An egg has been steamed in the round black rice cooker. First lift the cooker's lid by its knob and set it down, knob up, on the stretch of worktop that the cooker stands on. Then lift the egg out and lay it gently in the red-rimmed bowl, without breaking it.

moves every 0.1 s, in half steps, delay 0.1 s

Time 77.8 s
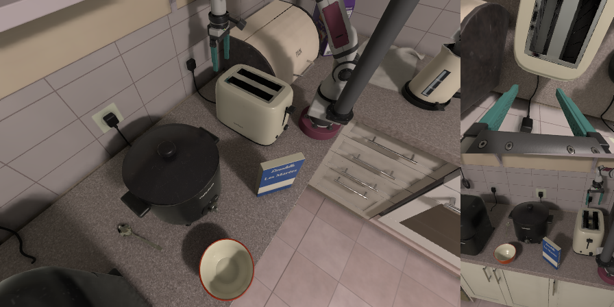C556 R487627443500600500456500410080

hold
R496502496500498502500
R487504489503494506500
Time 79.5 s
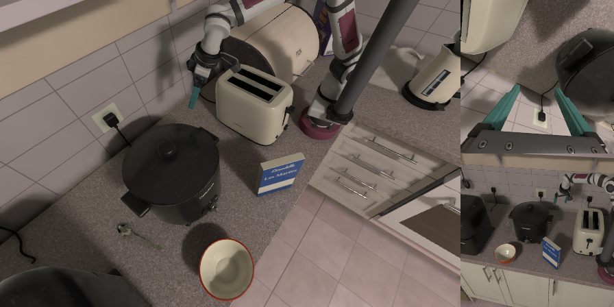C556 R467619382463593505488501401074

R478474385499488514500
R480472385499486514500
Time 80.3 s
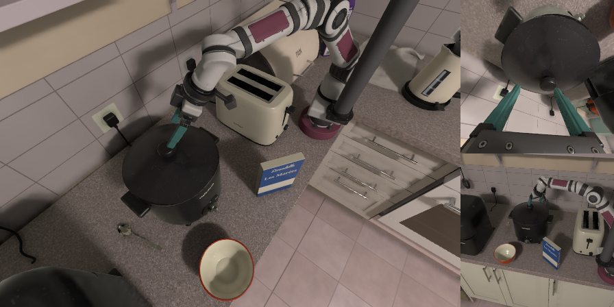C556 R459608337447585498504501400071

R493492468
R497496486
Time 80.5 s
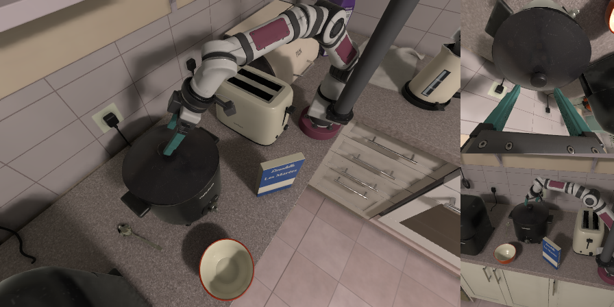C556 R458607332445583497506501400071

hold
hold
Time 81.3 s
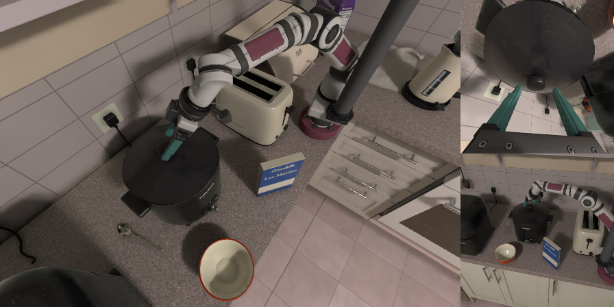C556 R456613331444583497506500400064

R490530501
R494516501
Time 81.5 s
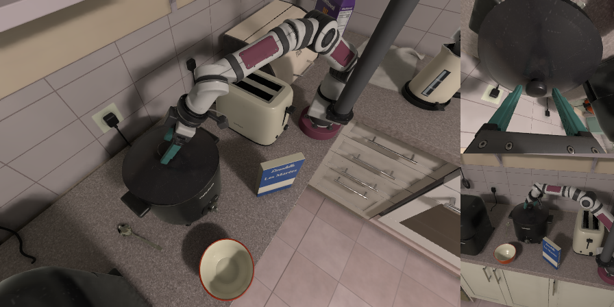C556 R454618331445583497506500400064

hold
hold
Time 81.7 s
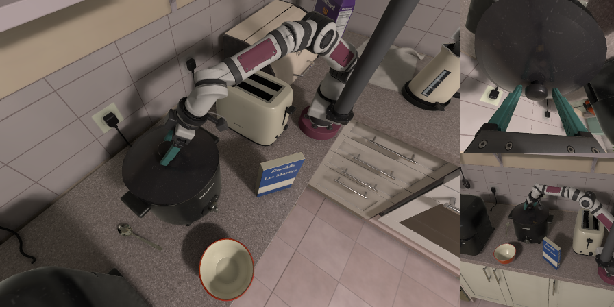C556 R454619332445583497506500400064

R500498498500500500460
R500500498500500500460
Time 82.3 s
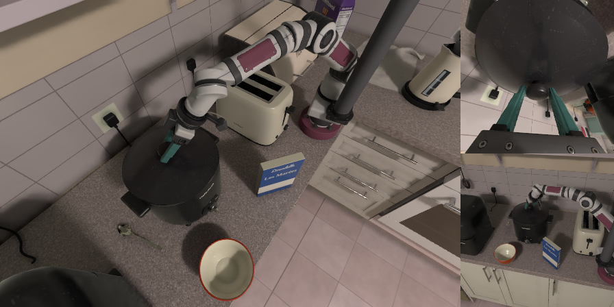C556 R453619332444583497506500400048

R502500498500500500490
hold
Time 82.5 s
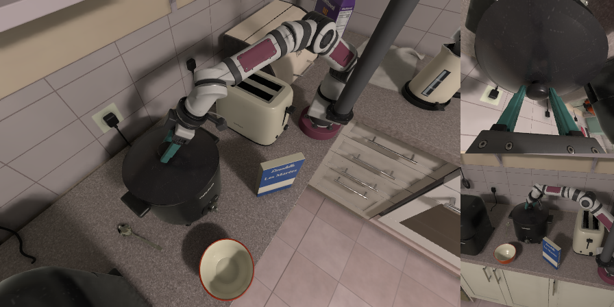C556 R453619332444583497506500400048

hold
hold
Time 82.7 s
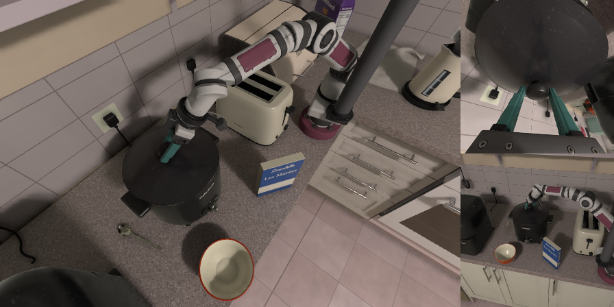C556 R453619332444583497506500400048

hold
R502486498
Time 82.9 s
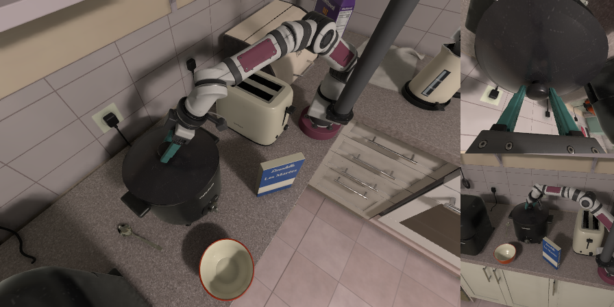C556 R453619332444583497506500400048

R502468500
R499438510
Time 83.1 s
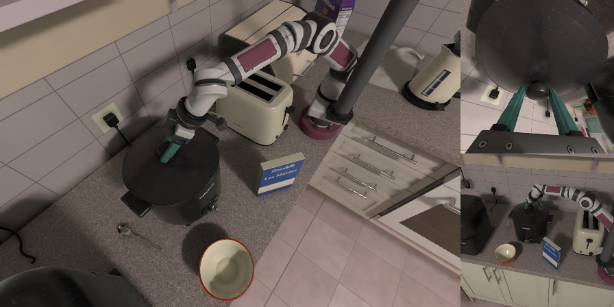C556 R454618332445583497506501400048

R496426528498504502500
R494440565498510502500
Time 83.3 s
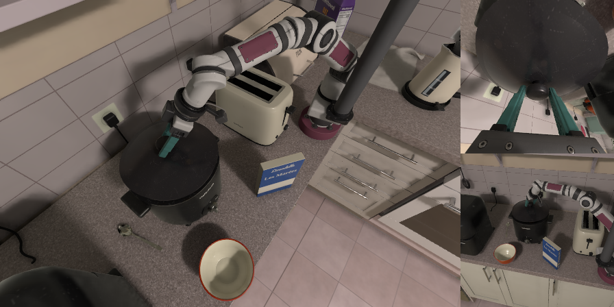C556 R454611333445584497506500400048

R491472601500514502500
R488492619500518502500
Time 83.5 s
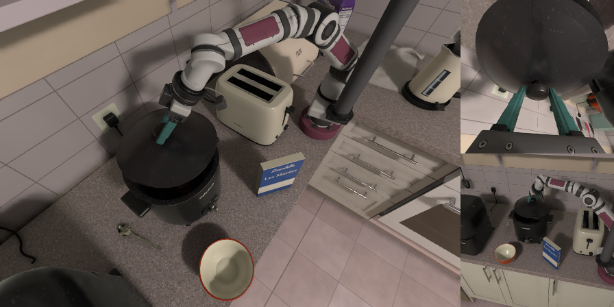C556 R453607341444583499502500400048

R490498621500518500500
R491500623502518500500
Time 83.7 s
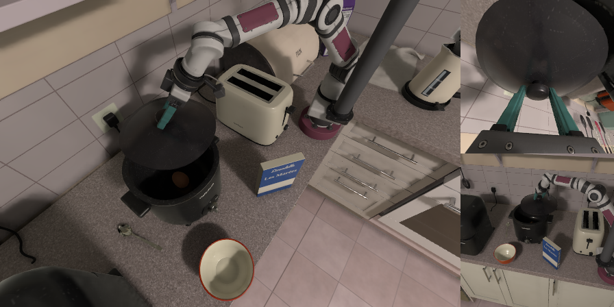C556 R452607353444583502496499400048

R491502623502518500500
R491502623502518500500
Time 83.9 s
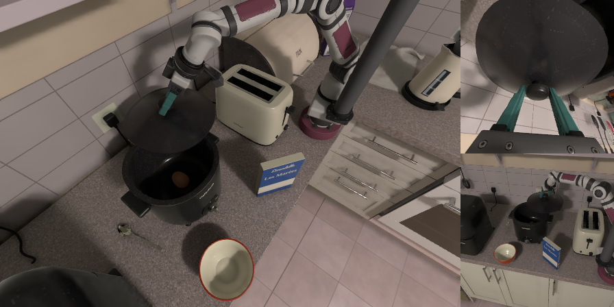C556 R451607366444583506490500401048

R490500621500518500500
R488498621500518500500
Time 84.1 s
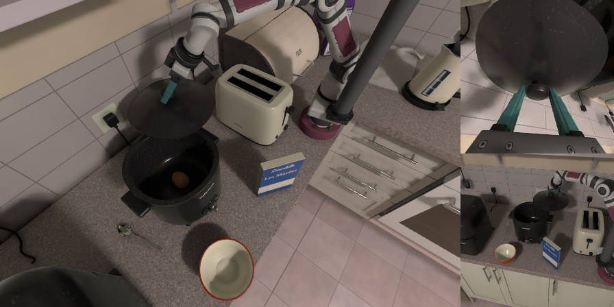C556 R449608378445583509484500401048

R490504617500518500500
R492534591502514502500
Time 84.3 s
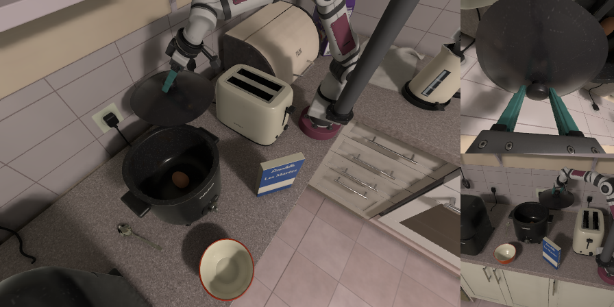C556 R448608391446583512478499403048

R495570559502510502500
R500598528
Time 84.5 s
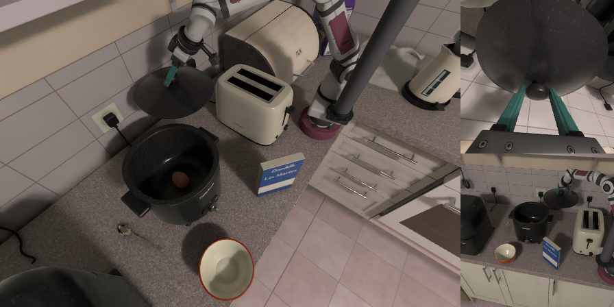C556 R447613399445583515473500404048

R503608512500502498500
R502614502
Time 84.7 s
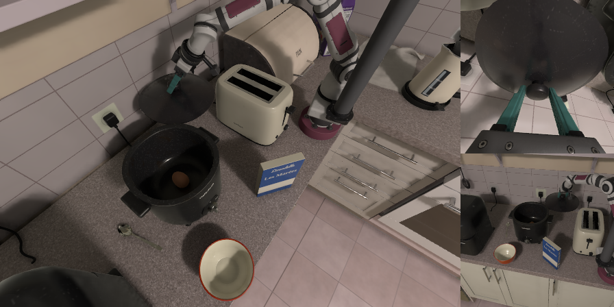C556 R447624402445582516472500404048

R502616498
R502618498
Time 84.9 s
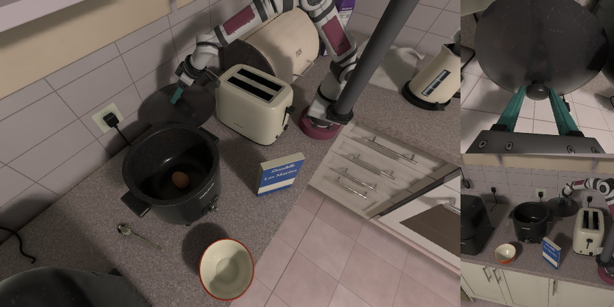C556 R447636402446583516472500404048

R504616498
R504606498
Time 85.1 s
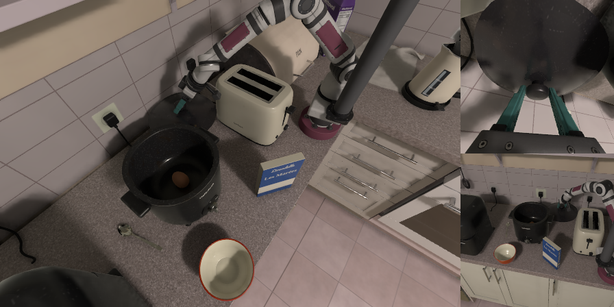C556 R447649402446583516472500404048

R504592498
R504568498
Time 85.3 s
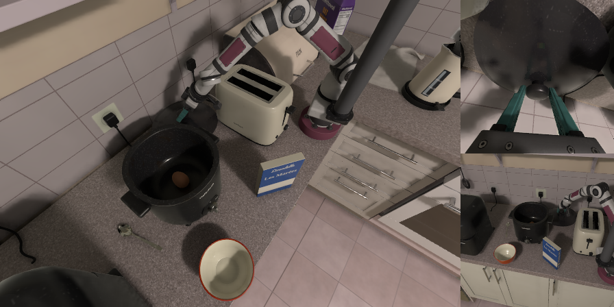C556 R447659402446583516472500404048

R504544498
R502528498
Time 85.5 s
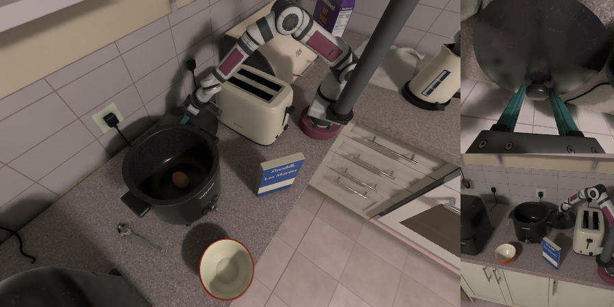C556 R447666402446583516472500404048

R502518498
R502508500
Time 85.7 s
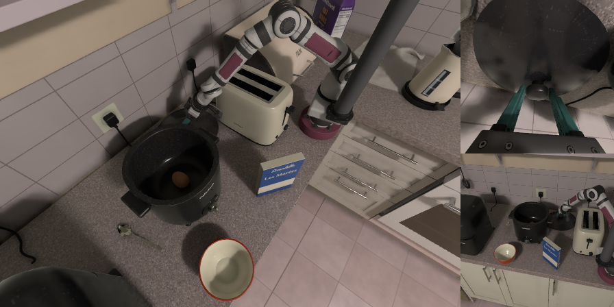C556 R447669402446583516472500404048

R502502500
hold
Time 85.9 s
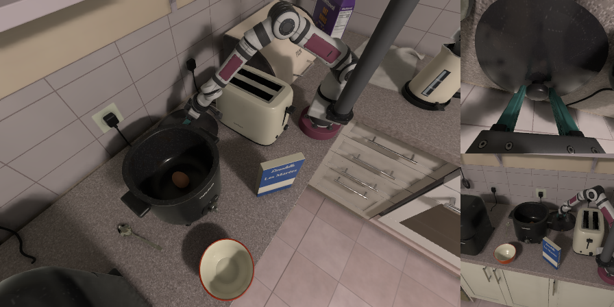C556 R447669402446583516472500404048

hold
R500504500500500500514
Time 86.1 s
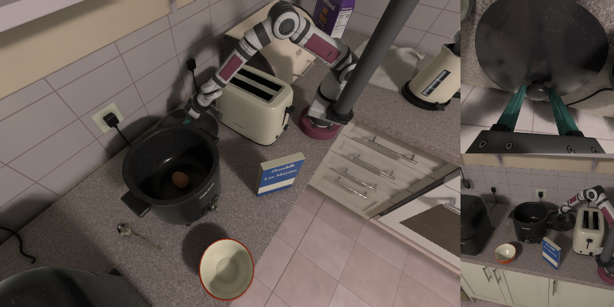C556 R447669402446583516472500404048

hold
hold
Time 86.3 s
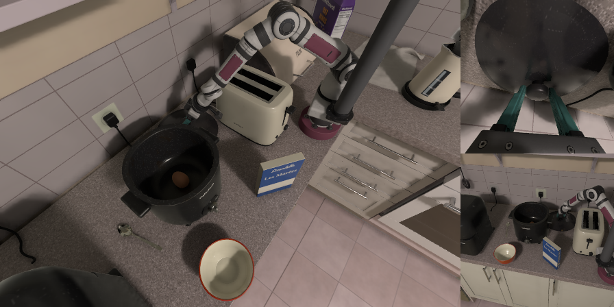C556 R447670402446583516472500404049

hold
hold
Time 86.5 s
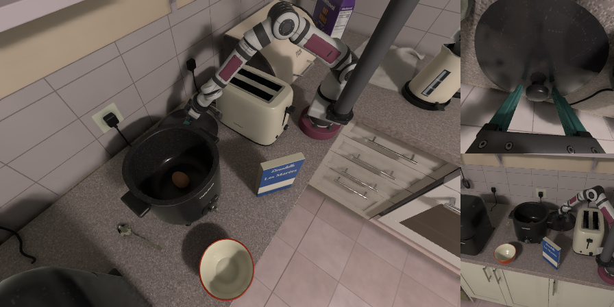C556 R447670402446583516472500404062

hold
R500492500
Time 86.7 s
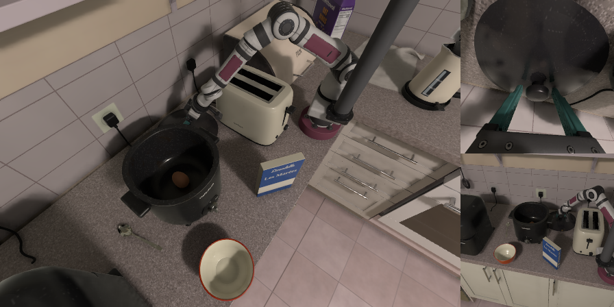C556 R447670402446583516472500404062

R500478500
R501458494498500498503
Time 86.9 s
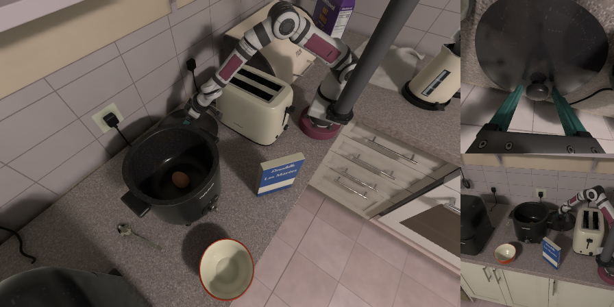C556 R447669402446583516472500404062

R502438482496502496500
R503422466495504494500
